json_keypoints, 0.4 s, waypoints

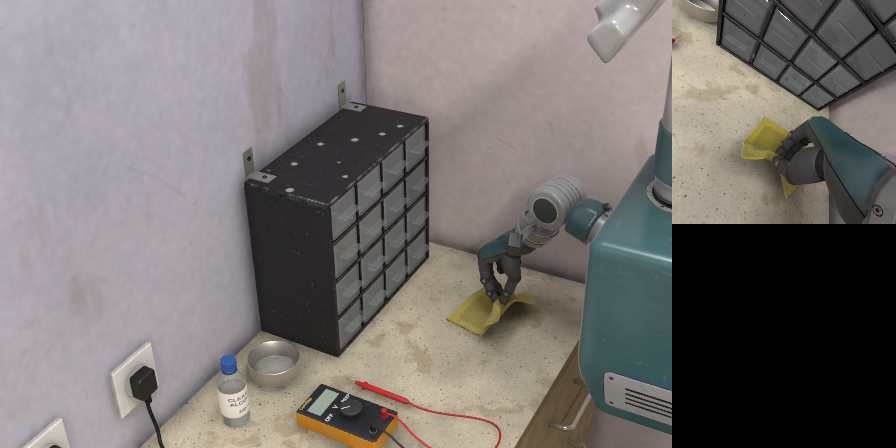R 393 -418 56, -13 2 -99, 98 -16 -13, 0, tips 22 43 123, 22 59 127, 4 54 125, -9 38 58, -21 38 55. Camera -87 821 1025, 47 -71 -53, -85 -52 -5
{"arm": {"points": [408.2, -420.5, 174.9, 383.4, -416.6, 57.1, 403.0, -419.9, 54.6], "thumb": [21.8, 43.2, 122.8], "index": [21.6, 59.0, 126.6], "middle": [4.2, 54.2, 125.5], "ring": [-9.4, 38.2, 58.2], "little": [-20.7, 37.7, 54.9]}}

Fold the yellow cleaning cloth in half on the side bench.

{"arm": {"points": [464.4, -430.6, 163.4, 420.7, -423.9, 51.4, 439.6, -427.0, 45.6], "thumb": [22.7, 51.4, 119.5], "index": [21.1, 54.0, 125.2], "middle": [4.3, 54.9, 124.9], "ring": [-9.5, 38.2, 58.3], "little": [-20.3, 37.9, 54.9]}}
